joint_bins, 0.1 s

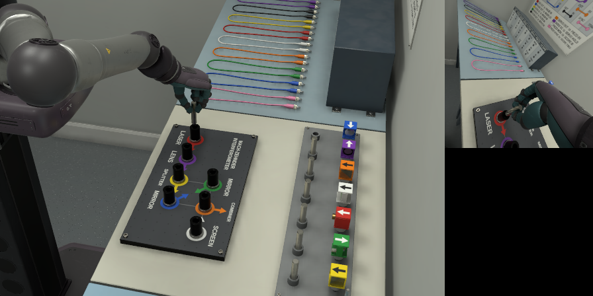R joints 53 73 73 139 -130 41 63, 373 150 112, 4 4 -100, 71 70 5, 3, tips 16 38 124, 24 57 125, 7 54 125, -10 42 56, -22 41 51. Torso joints 786. Base. Camera 679 -925 915, -16 75 -64, 98 22 0

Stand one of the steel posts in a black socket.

127 130 127 129 123 131 130 0 128 128 128 128 128 128 128 128 128 128 128 128 128 128 128 128 128 128 128
